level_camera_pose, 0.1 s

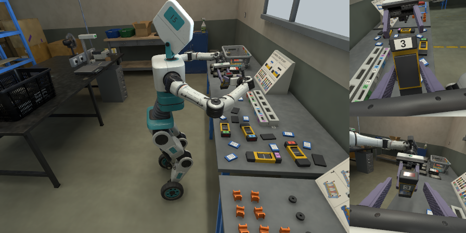R 370 504 1294, -13 18 97, 99 0 13, 85. L 361 567 1382, 11 50 -86, -99 0 -13, 58. Base. Camera 1595, -3 53 85, 100 6 0
R593626573487518597599500513085 L590642596511550414401500487058 B500500500

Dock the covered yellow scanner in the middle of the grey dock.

R592626575488518598599500512085 L590642596511550414401500487048
